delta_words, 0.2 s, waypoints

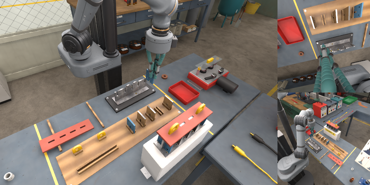R 94 449 566, 1 100 -1, -39 0 -92, 8. Base. Camera 595, 4 71 71, 100 -6 0

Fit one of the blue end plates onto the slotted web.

R left 14 away 32 tipaway 1 tipleft 1 close 8 B500500500
